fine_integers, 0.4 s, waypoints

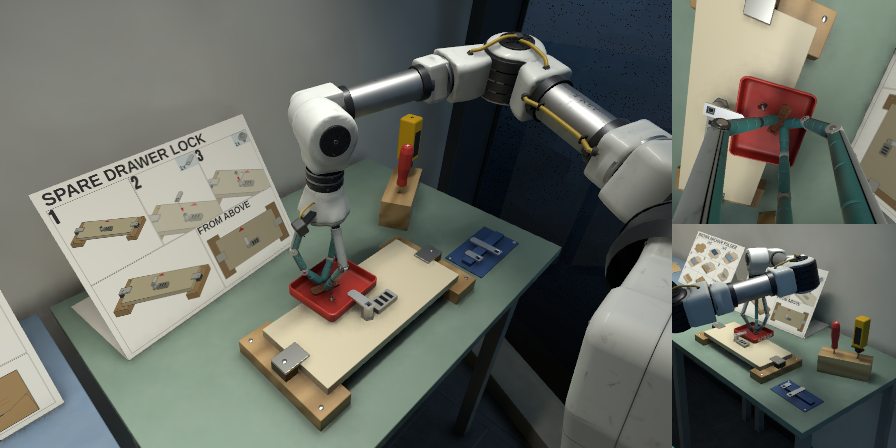R 511 -11 68, 0 1 -100, 98 -18 0, 6, tips 0 -16 199, 3 4 199, -6 4 199. Base. Camera 83 406 625, 56 -59 -58, -71 -71 3
51148,-1111,6812,-24044,-20138,-75,642,0,-1622,19906,327,407,19909,-616,408,19863,0,0,0

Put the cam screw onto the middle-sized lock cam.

51101,-1170,6530,-24052,-20127,-68,0,0,-1222,19806,127,107,19709,-416,208,19763,5,-12,-1
